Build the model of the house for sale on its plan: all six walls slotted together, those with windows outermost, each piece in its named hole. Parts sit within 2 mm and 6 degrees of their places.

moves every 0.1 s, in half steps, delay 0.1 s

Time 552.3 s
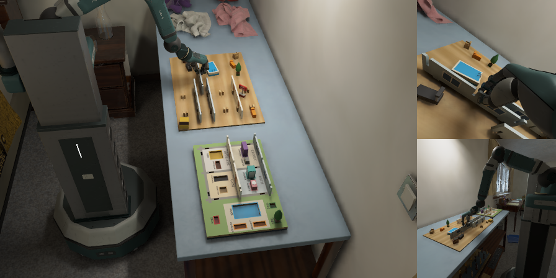C546 R493792636502598518599495513003t515537625i525555626m506555626e433660608

Rt502521491i498492496m499493495
R500486500i498491496m499491495
R500460500t502520492i498489496m499490495
R498428498t502519493
R494402497
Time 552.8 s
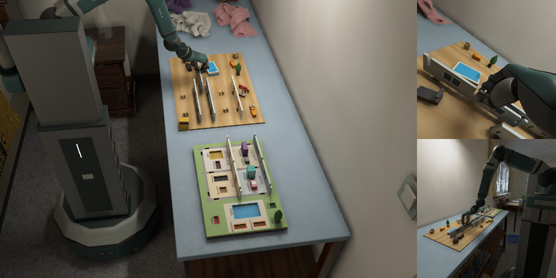C546 R493789636502598518599496513001t515540624i524555625m506555625e432657608

R473402489i497490496
R441426476
R437460475
R464484486
hold
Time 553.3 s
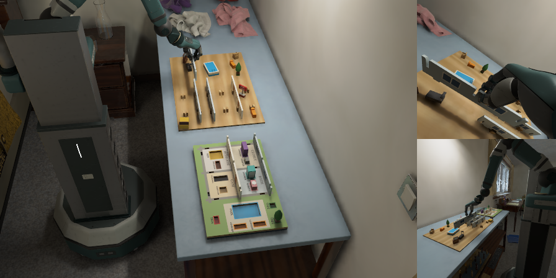C546 R483769632503598518599495513001t515539624i524555626m506555625e420639603

R500502502
hold
B498500500
B494500500
B486500500
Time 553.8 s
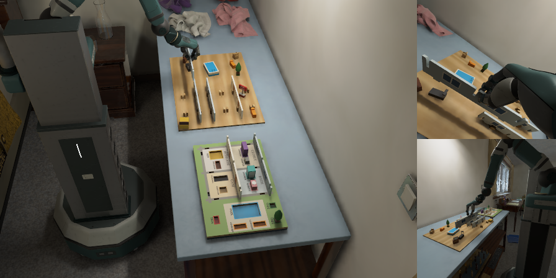C546 R482769632502598518599495513001t515539624i524555626m506555625e420639603

B478500500
B470500500
B464500500
B457500500
B451500500
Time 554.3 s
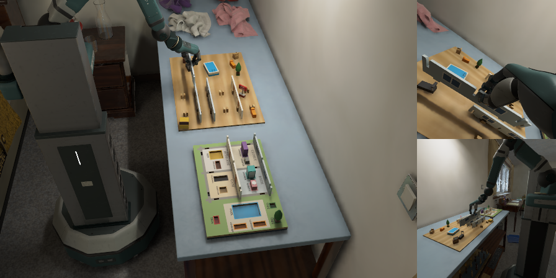C546 R483769622502598518599496513001t515539624i524555626m506555625e421639591

B445500500
B440500500
B435500500
B431500500
B428500500
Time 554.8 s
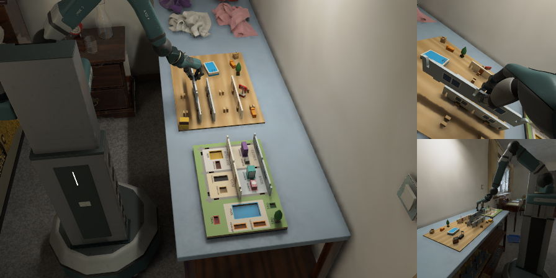C546 R487769592502598518599496513001t515539624i524555626m506555625e425639563

B426500500
B424500500
B423500500
B424500500
B424500500
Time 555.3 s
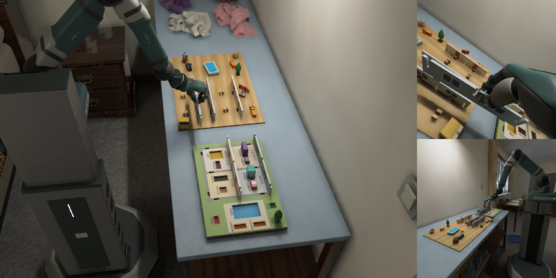C546 R492769554502598518599495513001t515539624i524555626m506555625e430639525

B425500500
B428500500
B431500500
B434500500
B438500500
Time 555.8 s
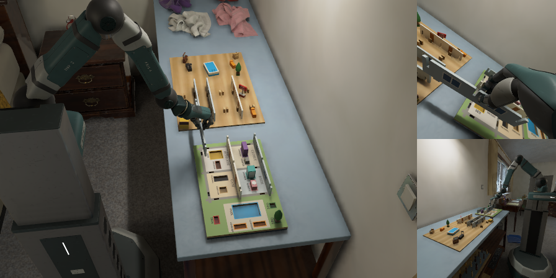C546 R497769516502598518599495513001t515539624i524555626m506555625e434639487

B444500500
B450500500
B456500500
B462500500
B469500500
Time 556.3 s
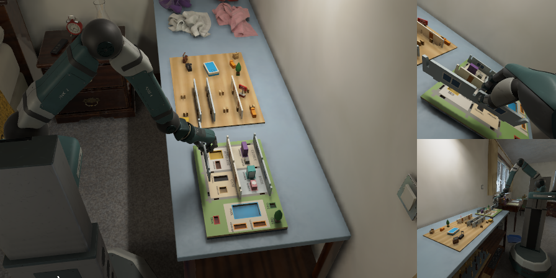C546 R500769489502598518599495513001t515539624i524555626m506555625e438639460

B476500500
B484500500
B492500500
hold
hold
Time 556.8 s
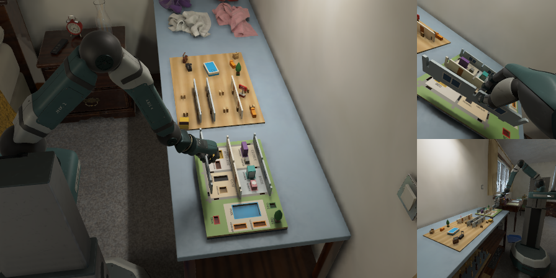C546 R501769477502598518599495513001t515539624i524555626m506555625e439639449

hold
hold
hold
hold
R496504517504502500500
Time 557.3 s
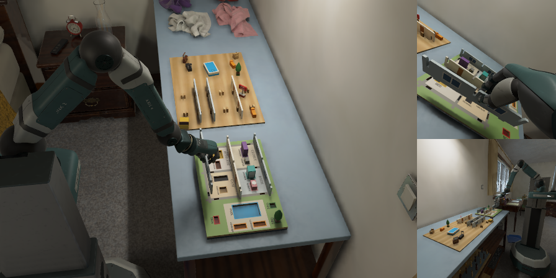C546 R502769477502598518599495513001t515539624i524555626m506555625e439639449

R493512531508502499500
R494540533508502497500
R496566523506500497500
R497580510
R500572504
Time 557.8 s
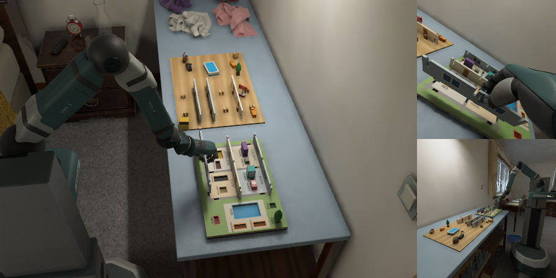C546 R501777483503597522599494512001t515539624i524555626m506555625e443645453

R498544500
R498518500
hold
hold
R500504500
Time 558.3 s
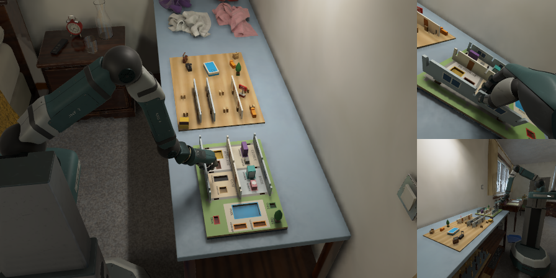C546 R500787484504597523599493512001t515539624i524555626m506555625e448653455

R502510498
R502512498
R502508500
R500506500
R500506500
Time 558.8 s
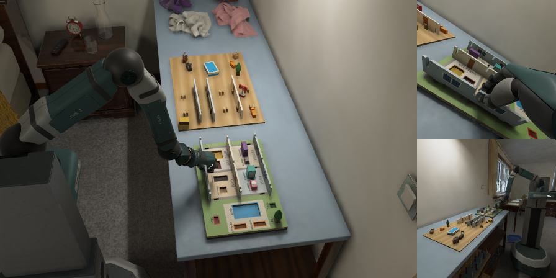C546 R501789483503597523599494512001t515539624i524555626m506555625e449655456

R500508500
R500508502498498500500
Rm500491496
hold
hold
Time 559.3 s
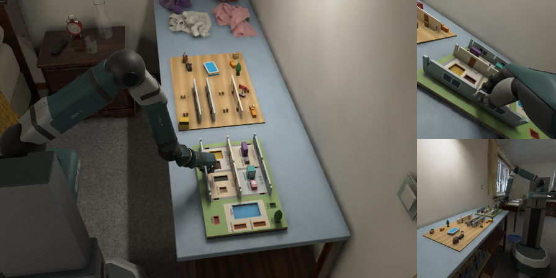C546 R501791484503597522599494513001t515539624i524555626m506555625e450657456

Rt501510497i499495498m499496498
Rt499500500i500499500m499500500
Rt500498500i500502500m499502500
Rt500496500i500504500m500504500
Rt500496500i500505500m500505500
Rm500503500
Rt500498500i500502500
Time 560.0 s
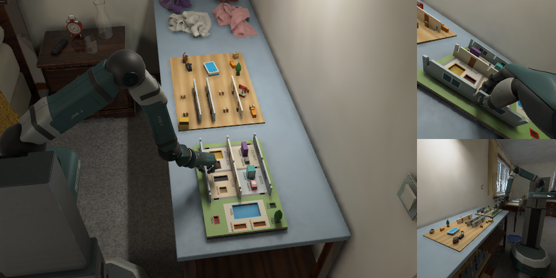C546 R501790484503597522599494513009t515535625i524559626m506559625e450657456

hold
hold
hold
hold
hold
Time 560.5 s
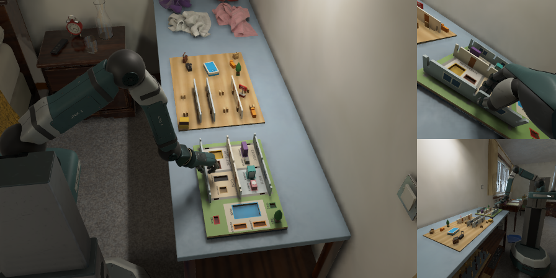C546 R501790484503597522599494513012t515533625i524560626m506560625e450657456

R500492500
R500482500
R498472500
R498464500
R500468500
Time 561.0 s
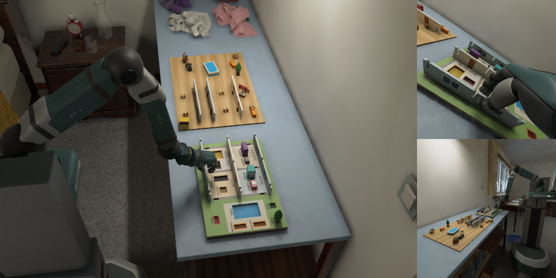C546 R501787484503597522599494513012t515533625i524560626m506560625e449654455

R500482500
hold
hold
hold
hold
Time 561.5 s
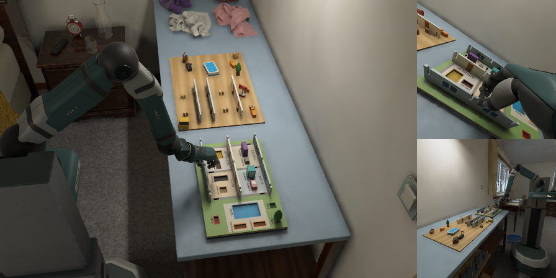C546 R501783484503597522599494513012t515533625i524560626m506560625e447650455

R502494534502496500500m500501500
R504488570506492499500
R505488600510492499500t500499500
R506494610514494498500
R505498614518498500500
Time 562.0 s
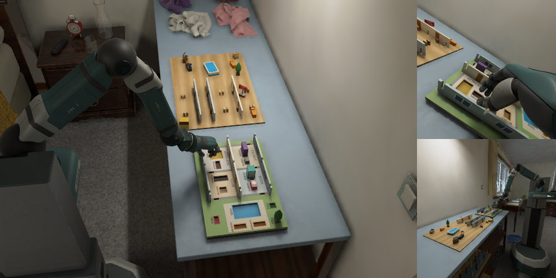C546 R502781498502596527598493517013t515533625i524561626m506561626e445651460

R505500616520500502500
R505500616522500502500
R505500616522502502500
R503502616525502503500
R503502616525504503500
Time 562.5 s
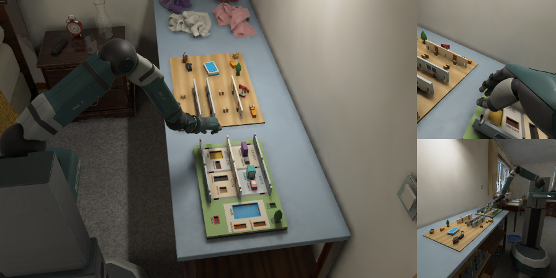C546 R503781528501590544598491516013t515532625i524561626m506561626e443659472

R505502614525504505500
R507502614525504505500
R507504614523504505500
R507504614523502505500
R507506614521502506500
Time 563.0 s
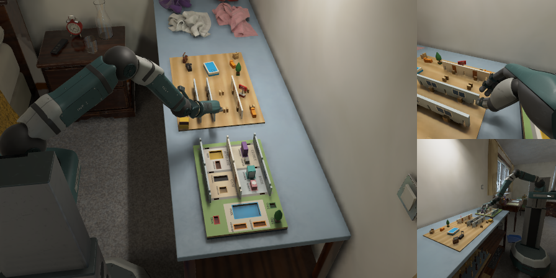C546 R505782558498579561599493511014t515532625i524561626m506561626e440672483

R507510612519500506500
R505520602515500504500
R506526586510498503500
R506520550506500501500
R502508518
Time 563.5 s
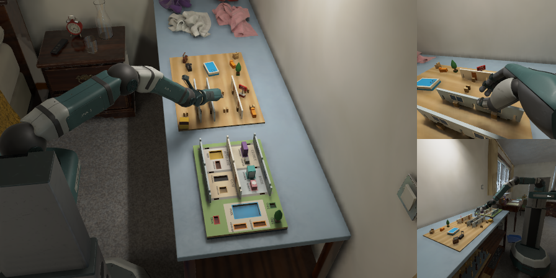C546 R506786584494571570599496511014t515532625i524561626m506561626e437692491

hold
R502498498
R502500498500500500500
hold
hold
R502500500
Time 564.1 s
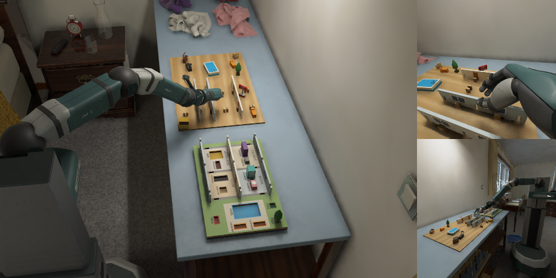C546 R506786585495570571599497511014t515532625i524561626m506561626e437695492

hold
hold
hold
R500516500
R500532498
R500536498
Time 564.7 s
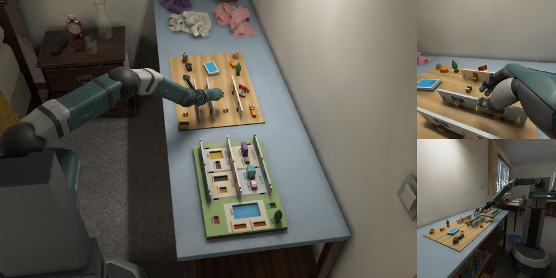C546 R507787585495570571599496511014t515532625i524561626m506561626e437697492

R500524500
R500514498
R500504500
hold
hold
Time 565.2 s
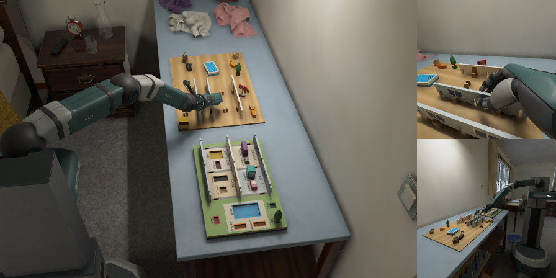C546 R507792585495570571599496511014t515532625i524561626m506561626e437702491

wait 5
Rt500507500i500494500m500495500
hold
Ri500493500m500494500
Rt500506499i500493499m500494499
R498486500t500501499i500498499m500494499
R498464500t501510497i499495498m500497498
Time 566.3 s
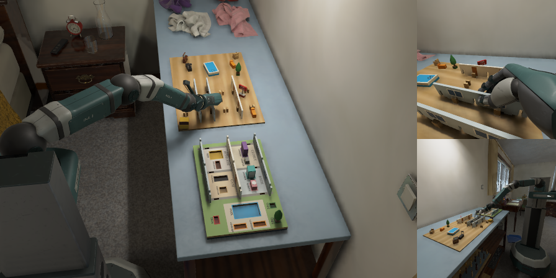C546 R507792585495570571599497511003t515537625i524555626m506556626e437702491

R503436492500502500500t502519494i498493497m500495497
R511418475500504500500t503525490i497490496m499493495
R523418451500508500500t503523491
R530436428500510500500m499490495
R538456409500514500500i497489496
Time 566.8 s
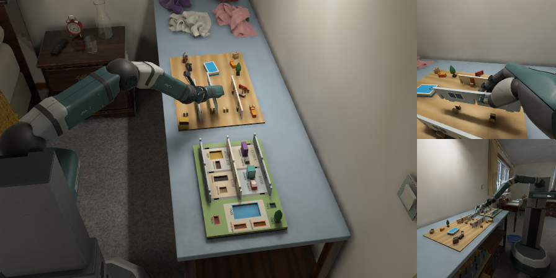C546 R509777580497570571600496508000t514539625i524554626m506556625e438685489

R541470401498514500500
R543480399498516502500
R543488399500516500500
R543496397500516500500
R545498396500516500500
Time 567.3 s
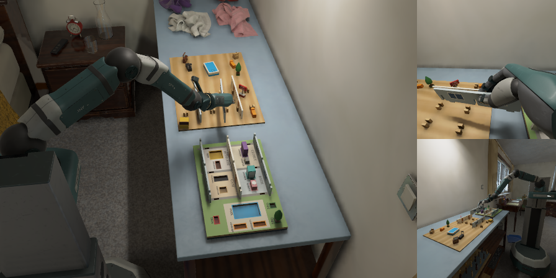C546 R519770555506570571600497495000t514539625i524554626m506555625e443670479

R545498396500518500500
R545500396500518500500
R545500396498518500500
R545500396498518500500
R544500394500518500500
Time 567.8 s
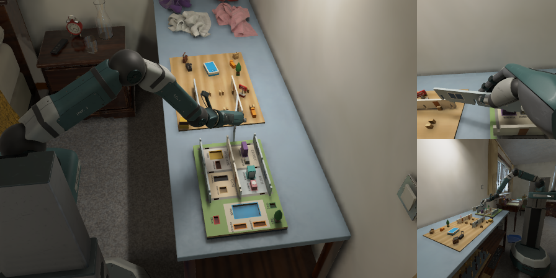C546 R531769529516570570598497480000t514539625i523554626m506555625e448665468

R544500394500518500500
R545500396500518500500
R545500396500518500500
R544500394500518500500
R544500394500518500500
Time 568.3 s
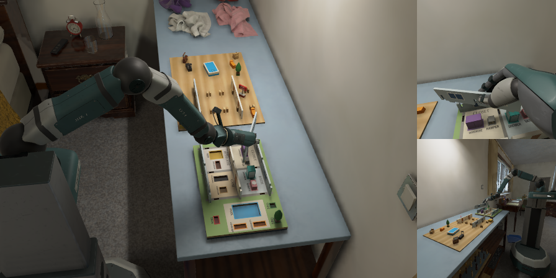C546 R542769503527570566594497465000t514539625i523554626m506555625e453664457

R544500394500518500500
R544500394500518500500
R544500394498518500500
R544498394500518500500
R544498394500518500500
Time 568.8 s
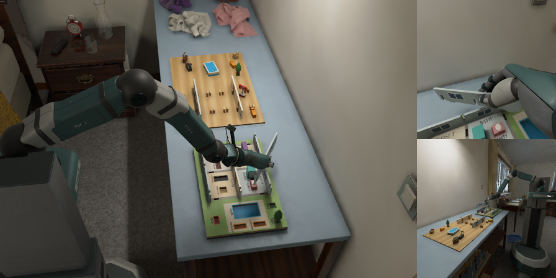C546 R553770476537570561587497450000t514539625i523554626m506555625e457664445

R544500394500518500500
R544500392498516500500
R544500392500516500500
R544498394500516498500
R542500395500516500500
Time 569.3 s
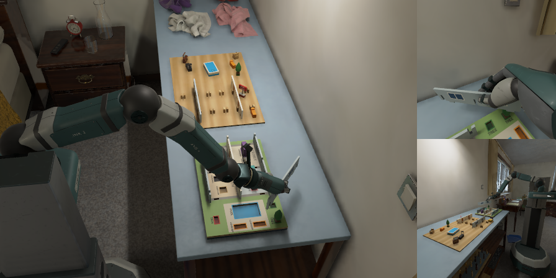C546 R565769450546571554578497438000t514539625i523554626m506555625e461668433

R544500394500516500500
R542500395500516500500
R533500418500512498500
R515500456
hold
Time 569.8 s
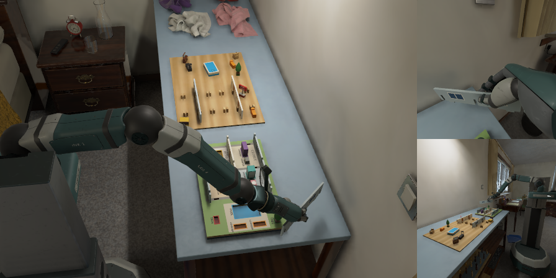C546 R576770425552570548569497428000t514539625i523554626m506555625e463675422

hold
hold
B501500500
B505500500
B511500500
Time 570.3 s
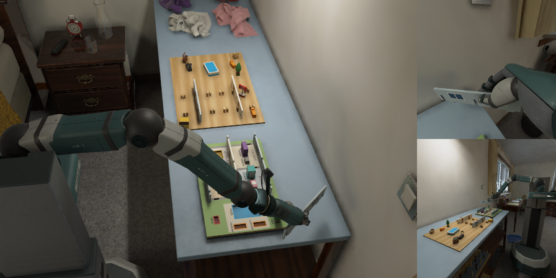C546 R576770423553570547569496428000t514539625i523554626m506555625e463675422

R500498502 B517500500
B523500500
B528500500
Rt505521492 B534500500
B539500500
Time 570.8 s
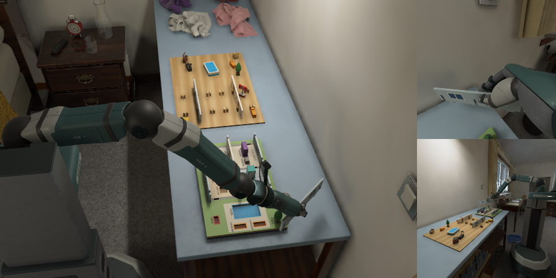C546 R575769432553570547569497428000t514539625i523554626m506555625e462675431

B544500500
B549500500
B554500500
B558500500
B562500500
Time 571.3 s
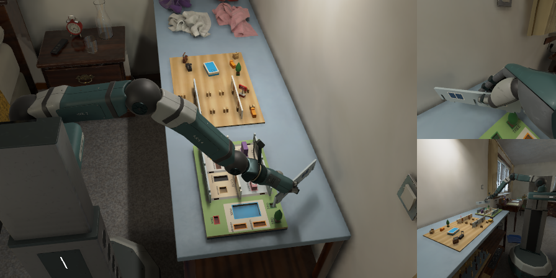C546 R572769455553570547569497428000t515539625i524554626m506555625e459675454

B565500501
B569500501
B572500500
B574500500
B575500500
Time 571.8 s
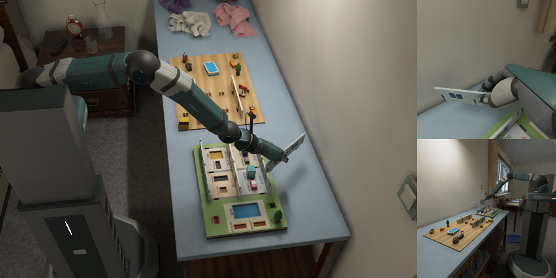C546 R568769489553570547569496428000t515539625i524554626m506555625e455675488

B577500500
B578500500
B579500500
B579500500
B580500500
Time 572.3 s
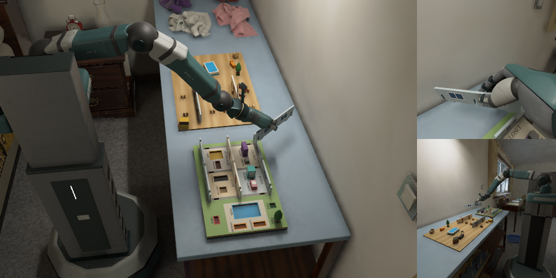C546 R563769528553570547569496428000t515539625i524554626m506555625e450675527

B578500501
B577500501
B575500500
B573500500
B571500500
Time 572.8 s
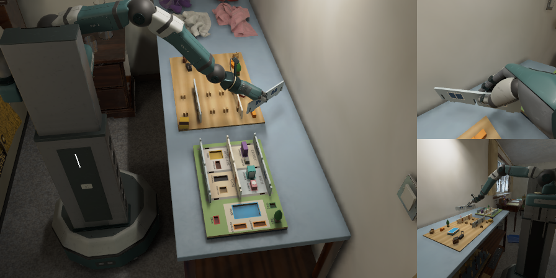C546 R558769568553570547569496428000t515539625i524554626m506555625e445675566

B568500500
B565500500
B561500500
B557500500
B553500500
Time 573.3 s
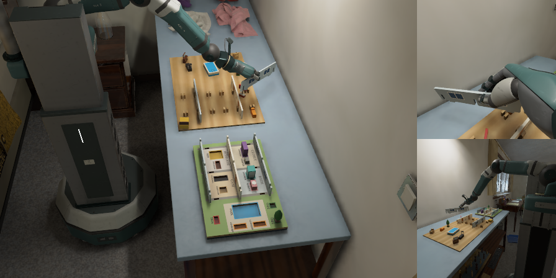C546 R554769602553570547569496428000t515539625i524554626m506555625e440675600

B548500500
B543500500
B538500500
Rt503521491m499491496 B533500500
B528500500
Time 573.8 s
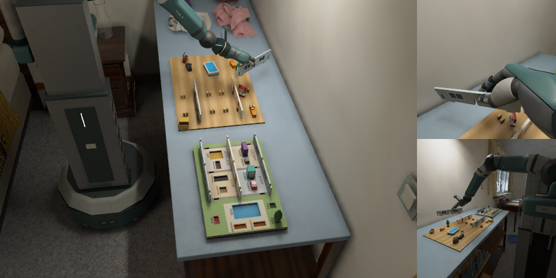C546 R551769626553570547569496428000t515539625i524554626m506555625e437675624

B522500500
B516500500
B510500500
hold
B501500494
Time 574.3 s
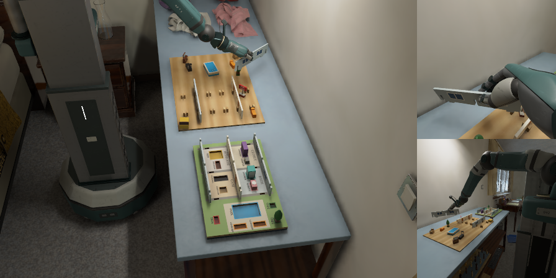C546 R549769636553570547569496428000t514539624i523554626m506555625e436675635

B499500482
R500500498 B500500466
R500500498 B500500453
R500500498 B500500442
B500500433
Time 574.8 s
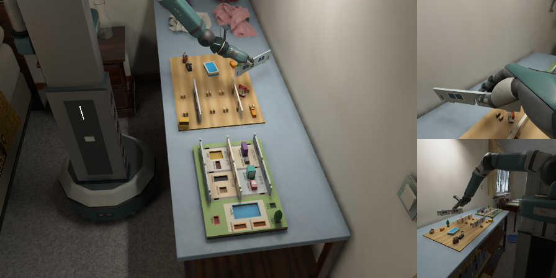C546 R550769620557570543563496422000t514539624i523554626m506555625e436675628

R500500498 B500500426
B500500422
B500500420
R498500498 B500500420
R498500498500500500500 B500500423
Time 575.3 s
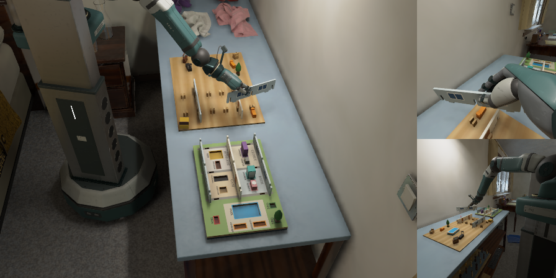C546 R542770570566570527541496409000t514539624i523554626m506555625e434676607

B500500430
R500498500 B500500438
R500498502 B500500448
B500500459
R500500502 B500500473
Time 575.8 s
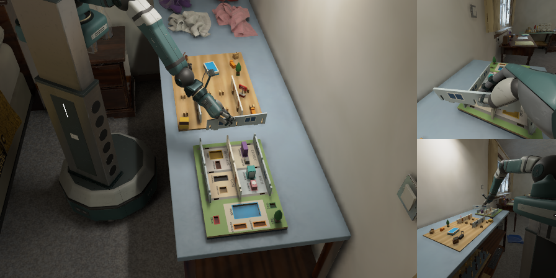C546 R523769527570570510518496402000t514539624i523554626m506555625e428675589

R502500502 B500500487
R502500504
hold
hold
hold
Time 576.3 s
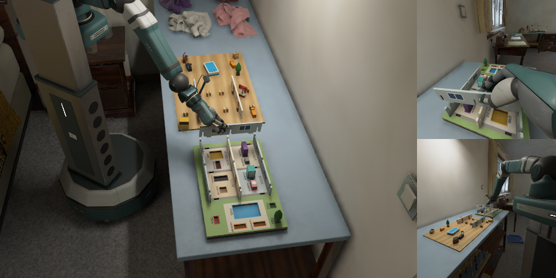C546 R518770520571570507513496401000t514539624i523554626m506555625e426675585

R491502507503506490500
R481510514508512479500
R481530514508512479500
R489544509505506487500
R494536505
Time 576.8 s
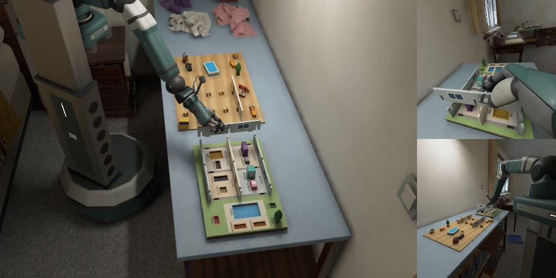C546 R516772522578562505507499400000t514539624i523554626m506555625e426676585

R498514500
hold
hold
hold
R502502500502500498500
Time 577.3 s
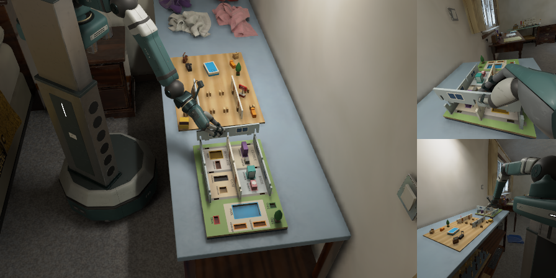C546 R515776522579561505506499400000t514539624i523554626m506555625e427680585

R500506500
R500510500
R500516500500500500500
R500522500
R498528500
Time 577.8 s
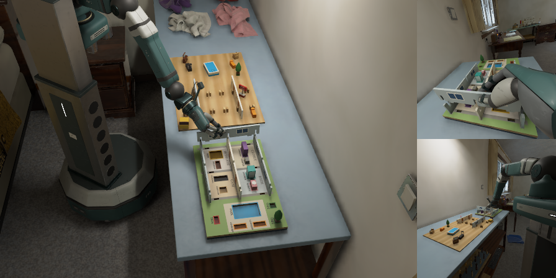C546 R515778522580560504506500400000t514539624i523554626m506555625e427682585

R500528500
R498526500
R500522500
R498522500
R500520500
